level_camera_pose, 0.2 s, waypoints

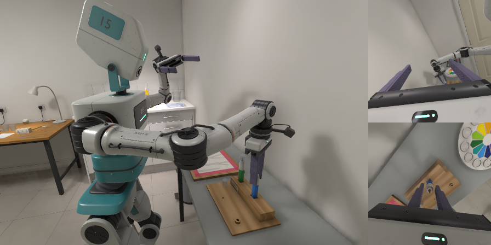R 250 397 549, 0 100 -1, -66 0 -75, 38. L 11 -17 837, 58 7 -81, -77 35 -53, 128. Base. Camera 1374, -1 30 95, 100 4 0
R563599387500600499434500425038 L503496459558507419423535447128 B500500500

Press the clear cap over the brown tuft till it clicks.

R563599387500600499473500404038
